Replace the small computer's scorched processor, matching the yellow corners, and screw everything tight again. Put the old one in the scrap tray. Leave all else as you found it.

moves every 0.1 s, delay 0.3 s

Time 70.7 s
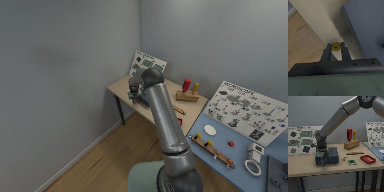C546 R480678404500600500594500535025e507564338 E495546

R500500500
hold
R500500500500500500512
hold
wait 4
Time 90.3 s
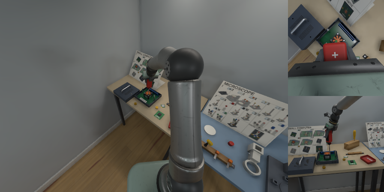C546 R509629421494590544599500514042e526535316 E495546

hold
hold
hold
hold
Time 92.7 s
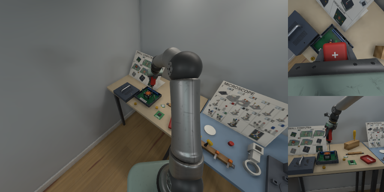C546 R518629430494590544599500514042e530540323 E495546

hold
hold
hold
hold
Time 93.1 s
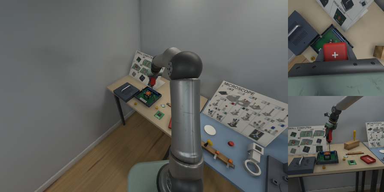C546 R518629430494590544599500514042e530540323 E495546

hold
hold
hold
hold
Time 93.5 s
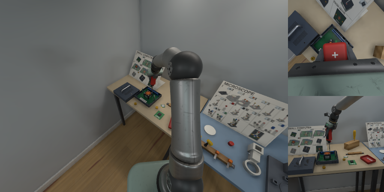C546 R518629430494590544599500514042e530540322 E495546

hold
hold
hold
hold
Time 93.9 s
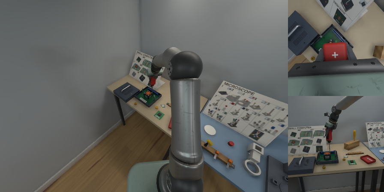C546 R518629430494590544599500514042e530540322 E495546

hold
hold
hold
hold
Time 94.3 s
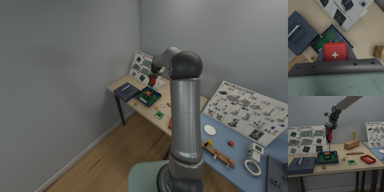C546 R518629430494590544599500514042e530540322 E495546

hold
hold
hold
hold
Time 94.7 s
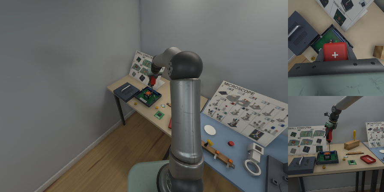C546 R518629430494590544599500514042e530540322 E495546

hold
R501503500
R500495501
R499490502
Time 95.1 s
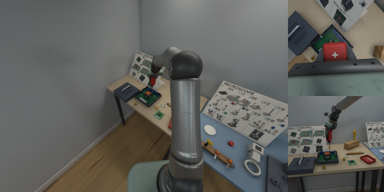C546 R518629430494590544599500514042e530540322 E495546

R495487504
R488493511
R482498517
R481500517
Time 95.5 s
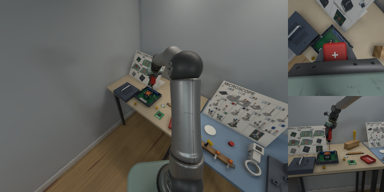C546 R518627430494590543599499514042e530540321 E495546

R485501513
R492507508
R498512503
R500514500
